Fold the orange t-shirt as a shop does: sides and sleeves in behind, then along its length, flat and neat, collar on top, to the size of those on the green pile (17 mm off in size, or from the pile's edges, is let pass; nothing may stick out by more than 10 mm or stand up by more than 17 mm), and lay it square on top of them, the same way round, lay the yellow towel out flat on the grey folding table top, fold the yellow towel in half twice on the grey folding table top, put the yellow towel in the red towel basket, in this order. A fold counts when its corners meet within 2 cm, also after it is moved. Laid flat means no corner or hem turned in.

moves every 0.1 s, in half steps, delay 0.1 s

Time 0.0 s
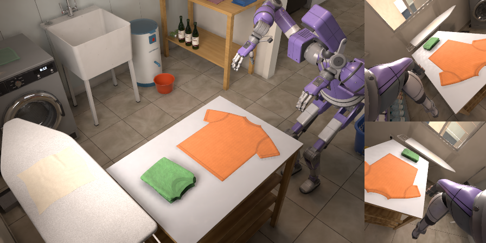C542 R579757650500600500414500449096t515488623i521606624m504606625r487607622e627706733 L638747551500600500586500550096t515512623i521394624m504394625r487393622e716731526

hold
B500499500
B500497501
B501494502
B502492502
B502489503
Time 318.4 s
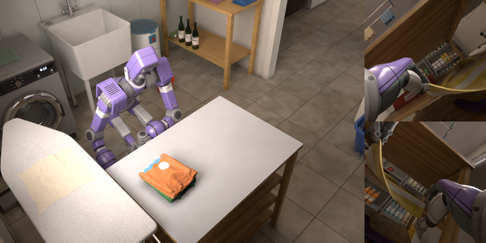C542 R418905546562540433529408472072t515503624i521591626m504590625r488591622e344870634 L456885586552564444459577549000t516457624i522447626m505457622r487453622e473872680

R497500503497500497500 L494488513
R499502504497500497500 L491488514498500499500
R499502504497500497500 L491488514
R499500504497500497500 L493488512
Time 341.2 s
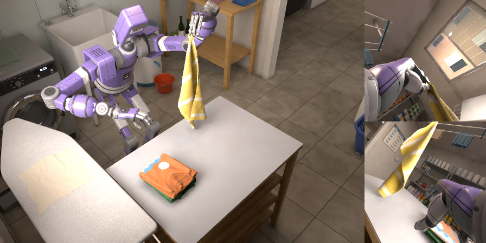C542 R441784562565574483572433481072t515503624i521591626m504590625r488591622e320758590 L504675591468557424522582553000t516456624i522448626m505457622r487453622e505730671

R510494488512500505500
R509496489512500505500
R513498487515498507500
R520494485519496508500
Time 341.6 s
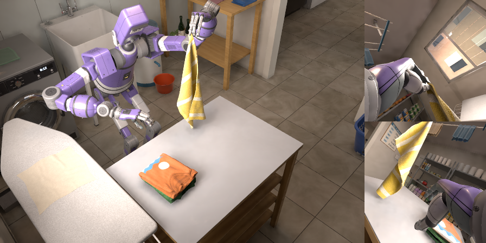C542 R444783561562577489574437476072t515503624i521591626m504590625r488591622e323758588 L504675591469557424522582553000t516456624i522448626m505457622r487453622e505730671

R524494483524496509500
R527494483525496510500
R525494482525496510500
R525494482524498509500
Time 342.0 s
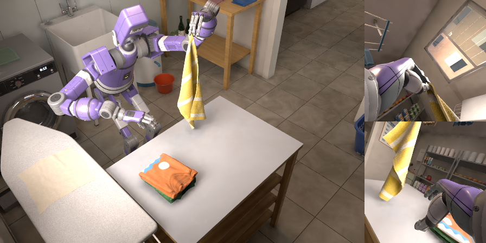C542 R448782558557582504579447469072t515503624i521591626m504590625r488591622e331765583 L504675591469557424522582553000t516456624i522448626m505457622r487453622e505730671

R525494482522498511500
R524494481524498512500
R528498484525500507500e549508481
R536502491526504503500
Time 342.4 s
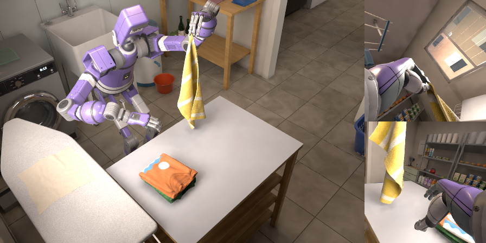C542 R454781554550584521584460462072t515503624i521591626m504590625r488591622e343771579 L504675591469557424522582553000t516456624i522448626m505457622r487453622e505730671

R539502493527508502500
R539502493527510502500
R540504492527510502500
R539504493527508502500
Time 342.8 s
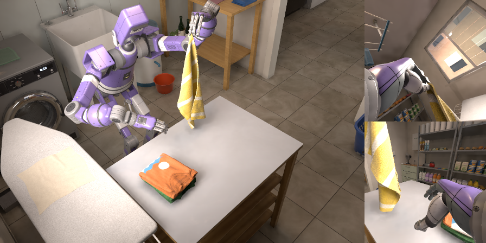C542 R462781553549579536582471451072t515503624i521591626m504590625r488591622e353773576 L504675591469557424522582553000t516456624i522448626m505457622r487453622e505730671

R539504493527508502500
R539504493527508502500
R539504493527510499500
R539504493526510500500
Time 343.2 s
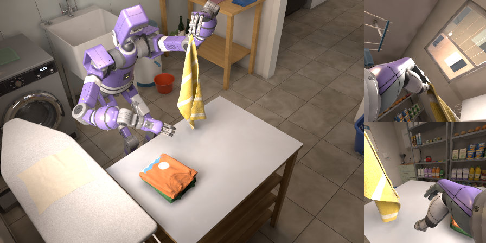C542 R470782552551571549580484442072t515503624i521591626m504590625r488591622e363775574 L504675591469557424522582553000t516456624i522448626m505457622r487453622e505730671

R539504493527508502500
R539504493527508502500
R529504496520506501500
hold
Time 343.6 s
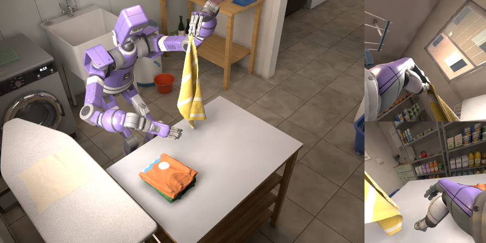C542 R479782551554560560575497434072t515503624i521591626m504590625r488591622e373776574 L504675591469557424522582553000t516456624i522448626m505457622r487453622e505730671

hold
R499500502500502500500
R500500500
hold
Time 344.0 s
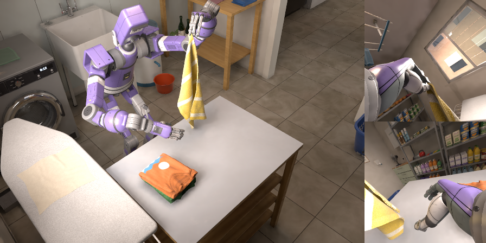C542 R481782551555557561574500433072t515503624i521591626m504590625r488591622e374776574 L504675591469557424522582552000t516456624i522448626m505457622r487453622e505730671

hold
hold
hold
hold
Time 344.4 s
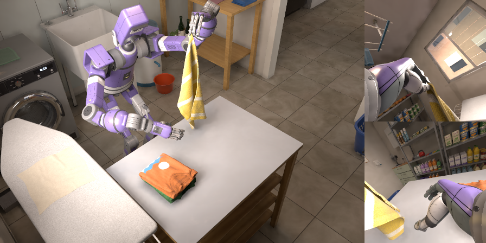C542 R481782551555557561574500433072t515503624i521591626m504590625r488591622e374776574 L504675591468557424522582553000t516456624i522448626m505457622r487453622e505730671

hold
hold
hold
hold
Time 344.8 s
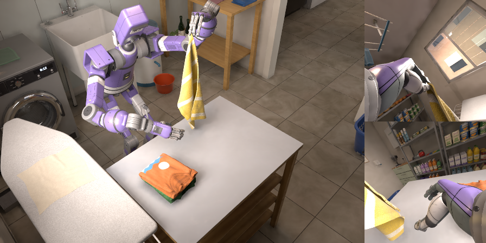C542 R481782551555557561574500433072t515503624i521591626m504590625r488591622e374776574 L504675591468557424522582553000t516456624i522448626m505457622r487453622e505730671

hold
hold
hold
hold
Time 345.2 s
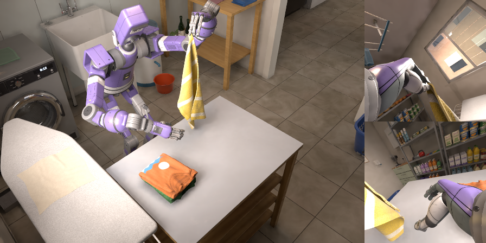C542 R481782551555557561574500433072t515503624i521591626m504590625r488591622e374776574 L504675591468557424522582553000t516456624i522448626m505457622r487453622e505730671

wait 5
R513510506500502500500
R526520509500506500500
R531524510500508500500
R531522510500510500500
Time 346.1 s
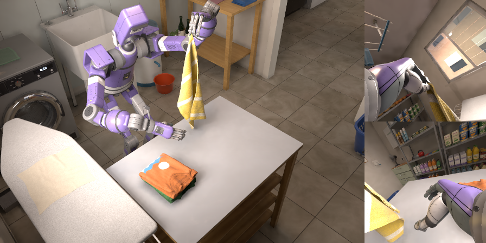C542 R484784552556557560573500432072t515503624i521591626m504590625r488591622e375777575 L504675591469557424522582553000t516456624i522448626m505457622r487453622e505730671

R531522510500508500500
R531522510500508500500
R532524511500508500500
R531524513500508500500
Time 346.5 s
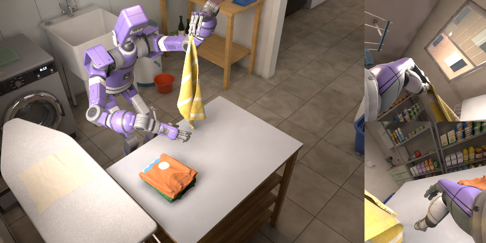C542 R491789554560557556568500427072t515503624i521591626m504590625r488591622e379779576 L504675591469557424522582553000t516456624i522448626m505457622r487453622e505730671

R531524510500510500500e515504504
R530522511500508500500
R524514509498506499500
R516510508
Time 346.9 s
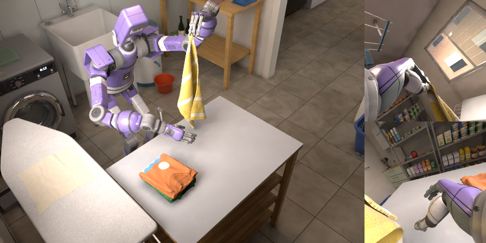C542 R498794556563557552564500423072t515503624i521591626m504590625r488591622e383781577 L504675591469557424522582552000t516456624i522448626m505457622r487453622e505730671

R512508510500500500500
R512508510
R512508510
R512508510
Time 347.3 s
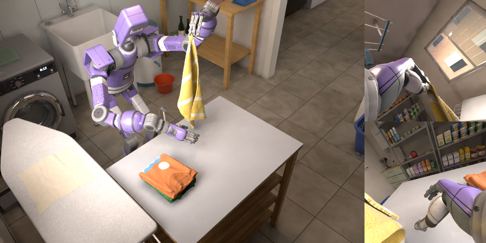C542 R501796558564557552563500422072t515503624i521591626m504590625r488591622e385782578 L504675591469557424522582553000t516456624i522448626m505457622r487453622e505730671

R508506506
hold
hold
hold
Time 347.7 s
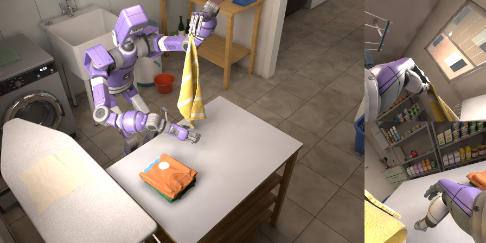C542 R503798559564557552563500422072t515503624i521591626m504590625r488591622e386783578 L504675591469557424522582553000t516456624i522448626m505457622r487453622e505730671

hold
hold
hold
hold
